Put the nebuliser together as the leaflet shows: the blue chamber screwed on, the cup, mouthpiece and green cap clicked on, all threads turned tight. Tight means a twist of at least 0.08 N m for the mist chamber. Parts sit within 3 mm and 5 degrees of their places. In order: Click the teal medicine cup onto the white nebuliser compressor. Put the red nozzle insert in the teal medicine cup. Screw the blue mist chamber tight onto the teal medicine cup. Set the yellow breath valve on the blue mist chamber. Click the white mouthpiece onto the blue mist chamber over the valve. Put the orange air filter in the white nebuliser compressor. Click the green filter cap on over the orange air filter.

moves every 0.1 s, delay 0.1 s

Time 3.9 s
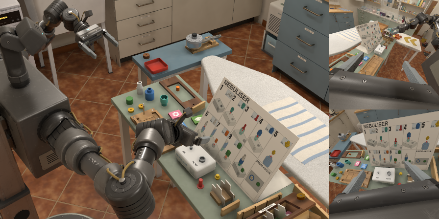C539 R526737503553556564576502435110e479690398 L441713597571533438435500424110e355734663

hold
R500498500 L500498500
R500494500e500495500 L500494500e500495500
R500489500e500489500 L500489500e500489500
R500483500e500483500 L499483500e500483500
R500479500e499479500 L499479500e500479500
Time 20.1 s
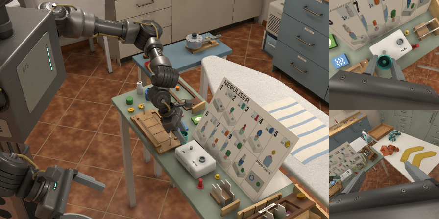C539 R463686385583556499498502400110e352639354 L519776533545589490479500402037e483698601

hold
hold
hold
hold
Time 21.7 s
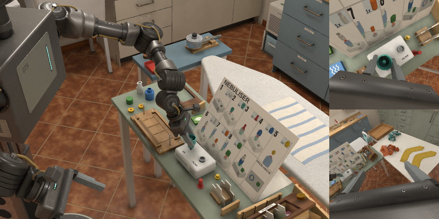C539 R463686385583556499498502400110e352639354 L527780532545589490479500402037e483699598

L500507500
L499507500
L500507500
hold
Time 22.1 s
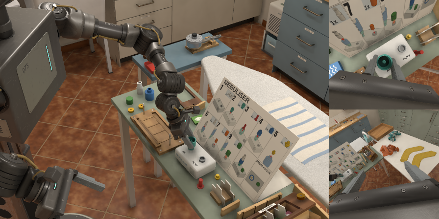C539 R463686385583556499498502400110e352639354 L527783532545589490479500402037e483701598

hold
hold
L501504500
L501507500
L502510500
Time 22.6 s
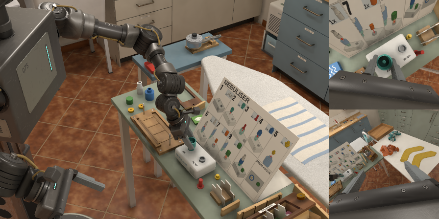C539 R463686385583556499498502400110e352639354 L527783532546588490479500402037e483701597

L502514500
L503516500
L503517500
hold
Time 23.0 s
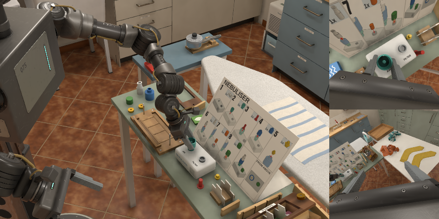C539 R462686385583556499498502400110e352639354 L527783532546588490479500402037e482702597

hold
L502512501
L501507501
L500504501
L500501501
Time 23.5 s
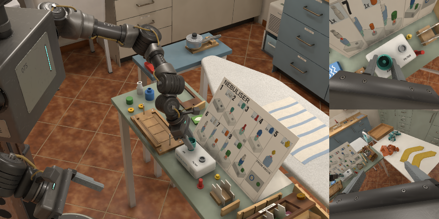C539 R463686385583556499498502400110e352640354 L527783532546588490479500402037e482702597

L500500501
hold
hold
hold
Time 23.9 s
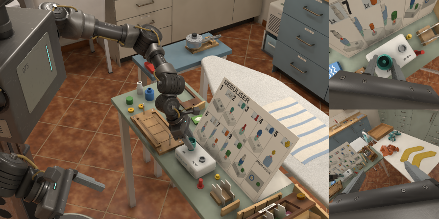C539 R463686385583556499497502400110e352639354 L527783532546588490479500402037e482702598

L500500500500500501520
hold
hold
hold
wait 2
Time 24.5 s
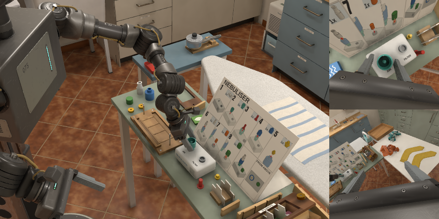C539 R463686385583556499498502400110e352639354 L527783532545589490479500402057e482701598

L499499500
L498494501
L497487502
L494475502500501500500
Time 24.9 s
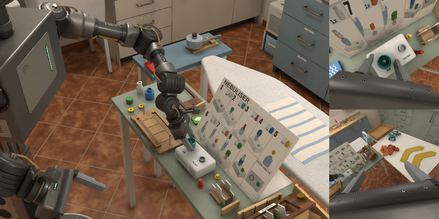C539 R463686385583556499498502400110e352639354 L527782532545589490479500402057e482701598

L492467499500503500500
L497471487500507500500
L503483473500512499477
L507493468500515499500
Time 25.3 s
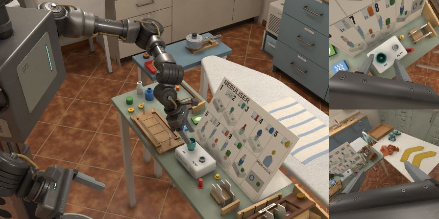C539 R463686385583556499498502400110e352639354 L525771529545588487472500404057e484696599

L507498469499517499500
L507500469499519499500
L507500467499519499500
L506501468499519499500
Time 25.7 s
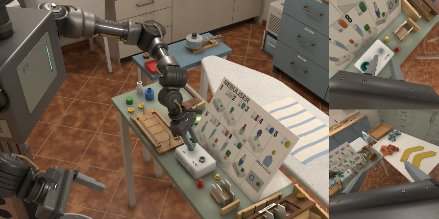C539 R463686385583556499498502400110e352639354 L528770516541588475449500414034e486695593

L505503470499519499500
L505508472499519498500
L505513474499518498500
L503519480499516499500
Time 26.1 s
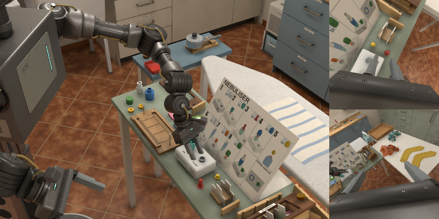C539 R463686385583556499498502400110e352639354 L530772504535587465428500430034e488695587

L502522484499515500500
L501519492499511500500
L500513496499507500500
L499507500
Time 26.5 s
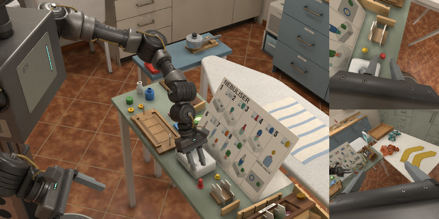C539 R463686385583556499498502400110e352639354 L531780498528586458417500445034e487698581

L499503500500501500500
hold
hold
hold
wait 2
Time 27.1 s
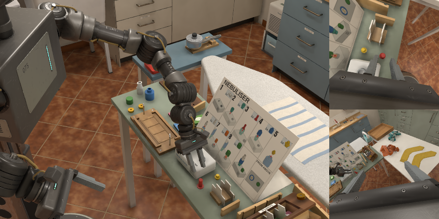C539 R463686385583556499498502400110e352639354 L531781498527586457416500446034e487699580

L501504499
L502510497
L504519494
L505524491
L505523491500500499500
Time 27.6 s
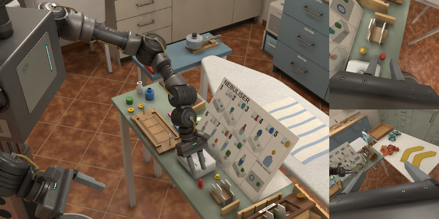C539 R463686385583556499498502400110e352639354 L532785497527586457416500446034e486701577

L504517493
L503513496
L502509498
L501505498
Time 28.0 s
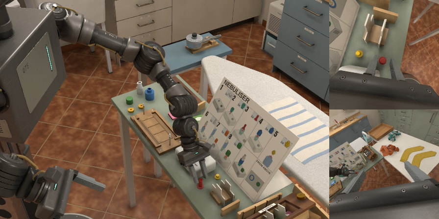C539 R463686385583556499498502400110e352639354 L534793494527586457416500446034e485705571

hold
hold
L500499501500500500478
hold
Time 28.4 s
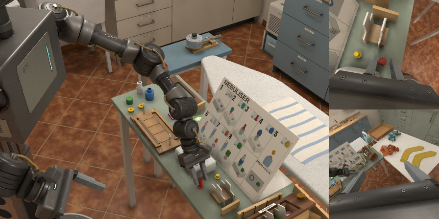C539 R463686385583556499498502400110e352639354 L534794493528586457416500446034e484706570

hold
hold
hold
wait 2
L500500500
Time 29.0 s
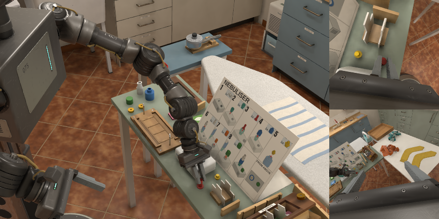C539 R463686385583556499498502400110e352639354 L534794493528586457416500446015e484706570

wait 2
L500494500
L500487500500499500500
L501475501500496500500
L500465502500492500500
L499454506500488500500
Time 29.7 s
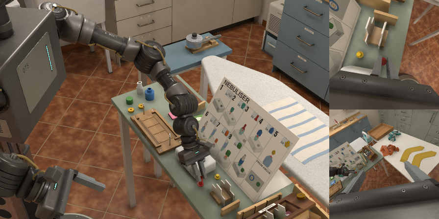C539 R463686385583556499498502400110e352639354 L534789493529586458417500444015e486703572

L498449512500485500500
L496452521500483500500
L493461530500482501500e504480526
L490472540500482501500e500485531
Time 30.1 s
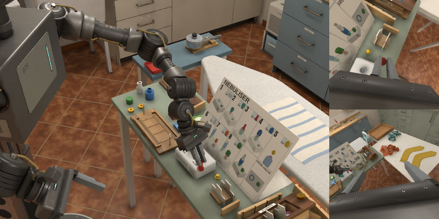C539 R463686385583556499498502400110e352639354 L533770498537586464430500429015e488695580

L487483548500482500500e496491536
L486493552500482500500
L486500551500482501500
L487504546500485501500
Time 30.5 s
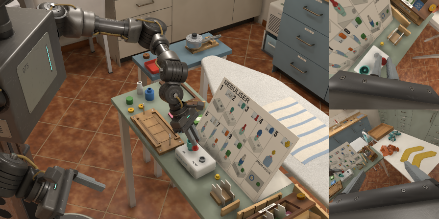C539 R463686385583556499498502400110e352640354 L529761516545586474449500414015e487691594

L489506537500489500500
L492507526501493500500
L495507515
L498505507
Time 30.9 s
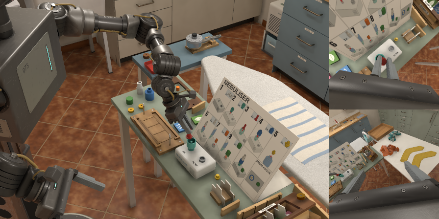C539 R463686385583556499498502400110e352640354 L524763531548586482465500406015e483692605

L499503503500499501500
hold
hold
hold
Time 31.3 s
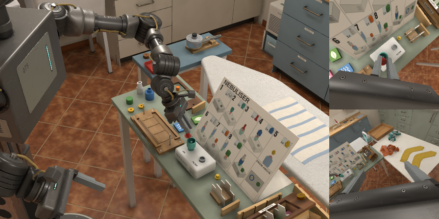C539 R463686385583556499498502400110e352640354 L524765533548586483466500406015e483693606

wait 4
L503501498
L506502497
L508504497
L508506497
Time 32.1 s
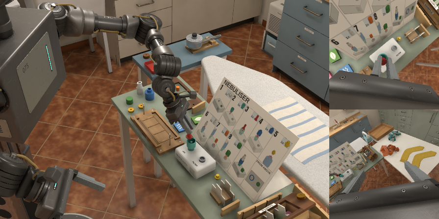C539 R463686385583556499498502400110e352640354 L525765532548586483466500406015e483693605

L506507498
L503507499500500499500
L500508500
L499508500
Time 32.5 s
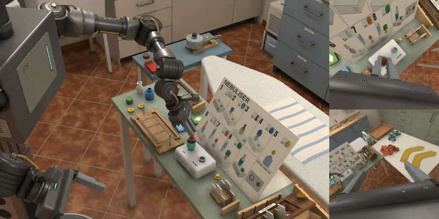C539 R463686385583556499498502400110e352639354 L527768532548586483466500406015e483694604

L500508500
L501509500
L500510500
L500510500
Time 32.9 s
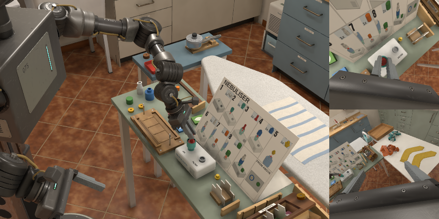C539 R463686385583556499498502400110e352639354 L527772532548586483466500406015e482696604

L500508500
L499507500
L499506500
L500505500
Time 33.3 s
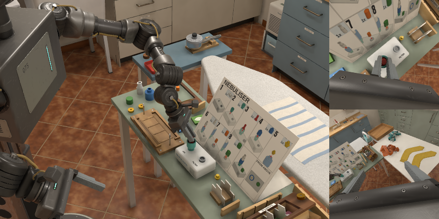C539 R463686385583556499498502400110e352639354 L527775532548586483466500406015e481698604

hold
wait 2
L499500501500500500519
hold
L500500500
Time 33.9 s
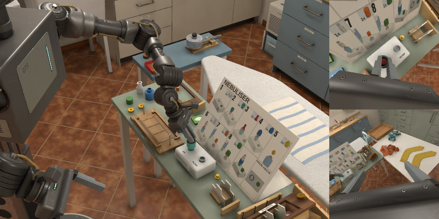C539 R463686385583556499498502400110e352640354 L527776532548586483466500406015e481699604

hold
hold
hold
L499496501
L497490501
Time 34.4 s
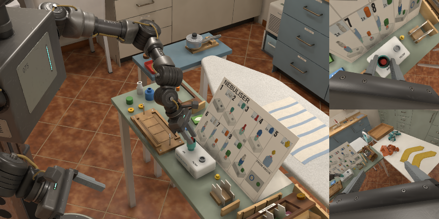C539 R463686385583556499498502400110e352640354 L527776532548586483466500406034e481699604

L494485506500499501531
L491483513500496502500
L488486522499491503500
L486493529497485504500
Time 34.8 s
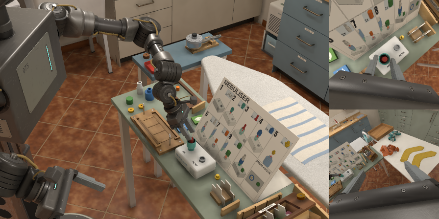C539 R463686385583556499498502400110e352640354 L525771534548586484468500405042e481696606

L485499536497482505500
L484501538497481505500
L484501538497481505500
L484501539497481505500e490493521
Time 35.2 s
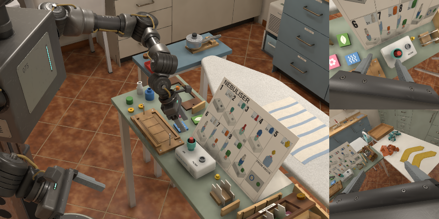C539 R463686385583556499498502400110e352640354 L518769549545589492494494400065e477695616

L484501539497481506500e490491521
L484501538497481506500e492485520
L483501539497481506500e490485521
L483500538497481505500e489485520
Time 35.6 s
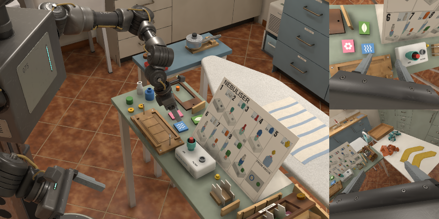C539 R463686385583556499498502400110e352640354 L512769563540592498518490402065e474691623

L483500539497481505500e488483520
L483500537497481505500e487485521
L483501537497481506500
L483501538497481506500
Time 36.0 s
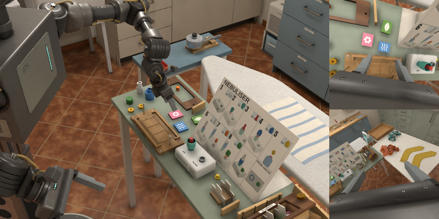C539 R463686385583556499498502400110e352640354 L506769579533594504544488411065e469685632

L483500538497481505500
L483500538497481505500
L483501538497481506500
L483501537497481506500
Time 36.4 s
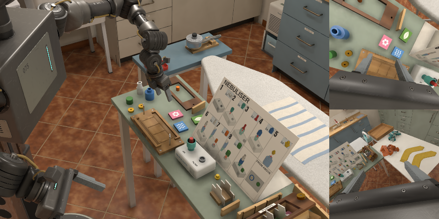C539 R463686385583556499498502400110e352640354 L499770594524597508567489427065e460682641

L484501534497481505500
L486501530497481505500
L488501526497481505500
L489501523497481505500
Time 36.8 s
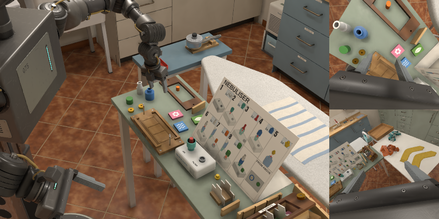C539 R463686385583556499498502400110e352640354 L492770608515599508585492448065e451679649

L490502520497481505500
L491502517497482506500
L490504520497482505500
L487507527497483504500
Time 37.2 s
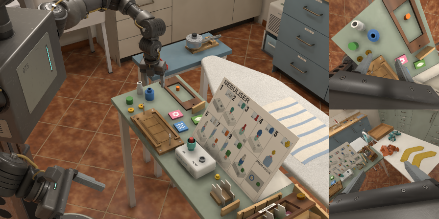C539 R463686385583556499498502400110e352640354 L488771616505600507596497473065e447678652

L485513532497485502500
L486519532496485501500
L489521525496488500500
L494517513498491500500
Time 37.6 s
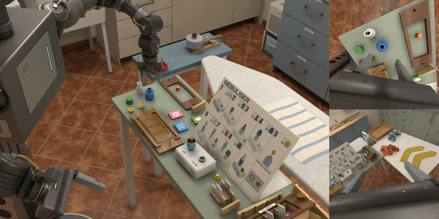C539 R463686385583556499498502400110e352640354 L483776628500600503600500496065e439677656

L498510504499495500500
L500504499
L500501499
L500500499500500500500
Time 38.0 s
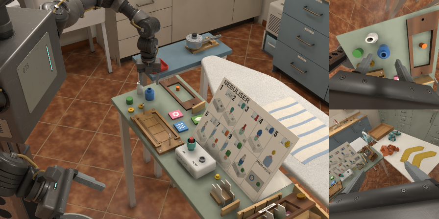C539 R463686385583556499498502400110e352640354 L481781631500600500600500504065e437677657

hold
hold
hold
L500500500
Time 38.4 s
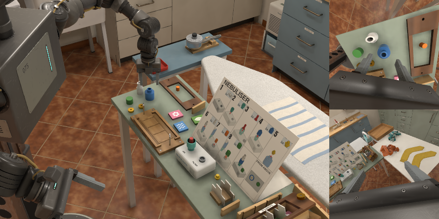C539 R463686385583556499498502400110e352640354 L481781631500600500600500504065e437677657

hold
hold
hold
L500506500
L500513500
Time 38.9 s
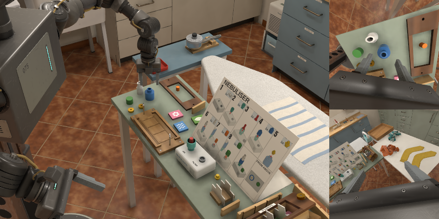C539 R463686385583556499498502400110e352640354 L481781631500600500600500504065e437677657

L500524500
L500531500
L499533500
L499527501
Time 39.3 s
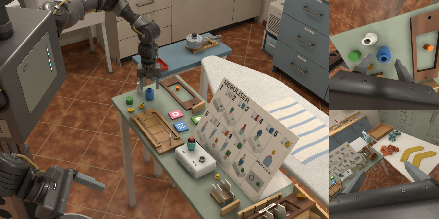C539 R463686385583556499498502400110e352640354 L481790631500600500600500504065e440682655

L499519500
L500513500
hold
L500502500
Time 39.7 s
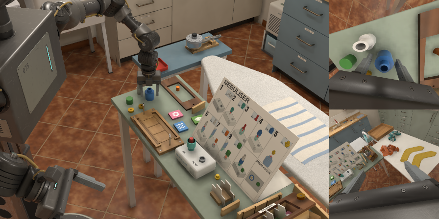C539 R463686385583556499498502400110e352640354 L481798631500600500600500504065e442686653

hold
L500500500500500500460
L500500500500500500460
L500500500500500500460
L500499500500500500460
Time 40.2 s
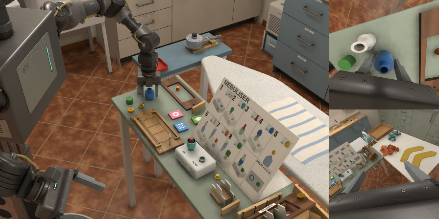C539 R463686385583556499498502400110e352640354 L481799631500600500600500504045e442687653

L500499500500500500490
L500500500500500500490
L500500500500500500490
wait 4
L500494500
L500486500500499500500
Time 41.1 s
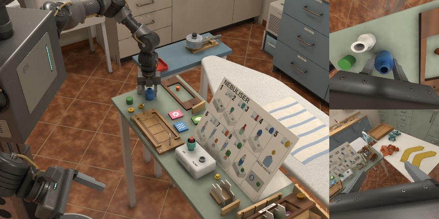C539 R463686385583556499498502400110e352640354 L481799631500600500600500504045e442687653

L500475500500495500500
L501465498500491500500
L503456493500487500500
L507451485500485500500
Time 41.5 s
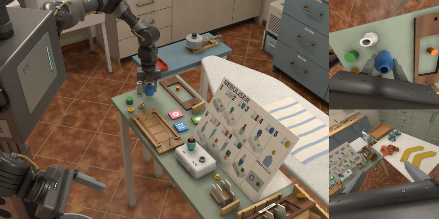C539 R463686385583556499498502400110e352640354 L481790631500600500599500511045e439682655

L511454474500485501500e509486498
L515463467500486501500
L516475466500484501500
L515485469500482500500
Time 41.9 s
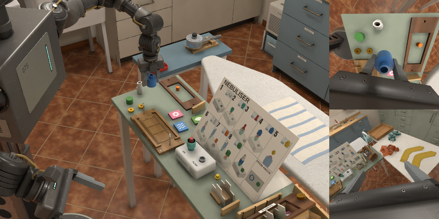C539 R463686385583556499497502400110e352640354 L486770620500600500594500533045e444676654

L515491467500481500500
L516494464500481500500e530500481
L519496457500481500500e538496474
L522497452500482500500e542493468
